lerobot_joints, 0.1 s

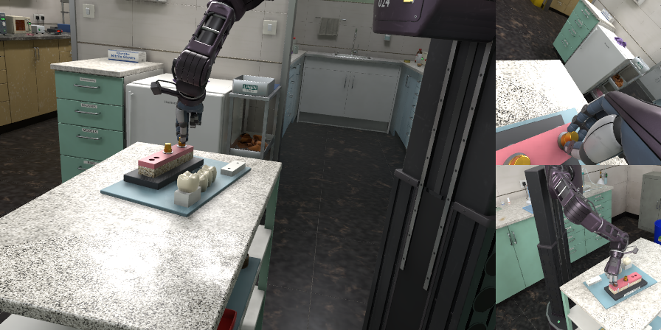R joints 72 55 -119 96 53 -81 156, 396 -362 80, 0 3 -100, -13 -99 -3, 7, tips 13 29 104, 20 50 105, 5 48 104, -8 35 47, -18 35 43. Torso joints 863. Base. Camera 576 609 360, -32 -89 -32, -95 31 8
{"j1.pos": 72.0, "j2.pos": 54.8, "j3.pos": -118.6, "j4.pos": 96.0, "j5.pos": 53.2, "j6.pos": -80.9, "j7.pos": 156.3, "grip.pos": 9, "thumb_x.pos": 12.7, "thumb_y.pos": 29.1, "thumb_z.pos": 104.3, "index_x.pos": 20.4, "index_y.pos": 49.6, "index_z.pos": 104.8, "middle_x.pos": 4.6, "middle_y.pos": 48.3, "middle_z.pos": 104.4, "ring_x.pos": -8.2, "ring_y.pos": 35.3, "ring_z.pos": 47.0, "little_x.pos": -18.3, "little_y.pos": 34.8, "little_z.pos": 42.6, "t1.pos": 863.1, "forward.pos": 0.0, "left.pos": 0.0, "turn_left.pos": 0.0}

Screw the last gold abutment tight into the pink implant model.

{"j1.pos": 73.9, "j2.pos": 52.6, "j3.pos": -120.6, "j4.pos": 92.7, "j5.pos": 59.8, "j6.pos": -81.3, "j7.pos": 161.4, "grip.pos": 0, "thumb_x.pos": 16.0, "thumb_y.pos": 44.9, "thumb_z.pos": 98.6, "index_x.pos": 18.8, "index_y.pos": 42.9, "index_z.pos": 102.4, "middle_x.pos": 4.6, "middle_y.pos": 42.8, "middle_z.pos": 101.8, "ring_x.pos": -8.3, "ring_y.pos": 35.1, "ring_z.pos": 47.6, "little_x.pos": -18.1, "little_y.pos": 34.9, "little_z.pos": 42.6, "t1.pos": 862.2, "forward.pos": -0.1, "left.pos": -0.1, "turn_left.pos": 0.0}
